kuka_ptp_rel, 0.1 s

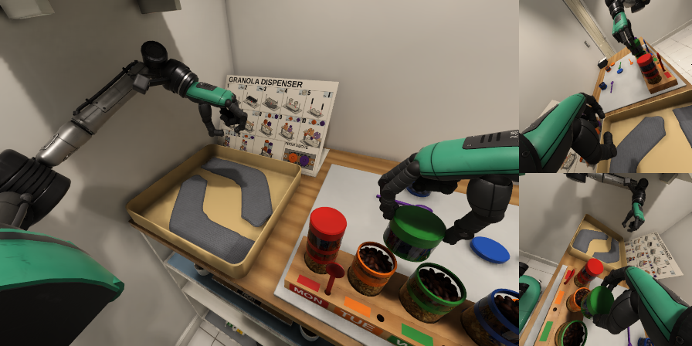R joints 102 55 -74 124 105 -67 -2, 382 -47 214, 0 1 -100, 29 96 1, 49, tips 14 14 124, 25 78 125, 7 78 125, -10 43 56, -22 42 51. L joints 66 71 -36 86 122 -86 -56, 494 333 211, 7 -23 -97, -31 92 -24, 16, tips 17 -25 106, 17 -68 108, 6 -43 74, -10 -40 66, -22 -39 59. Torso joints 236. Base. Head 29 31. Camera 138 43 440, 67 41 -61, 48 -88 -6

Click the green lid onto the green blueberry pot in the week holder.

R: PTP_REL {A1 -0.22, A2 0.59, A3 0.17, A4 0.77, A5 0.08, A6 0.13, A7 -0.01}
R: GRIP(34.2)
L: PTP_REL {A1 -0.03, A2 0.07, A3 0.03, A4 0.12, A5 0.04, A6 0.04, A7 0.04}
L: GRIP(15.6)
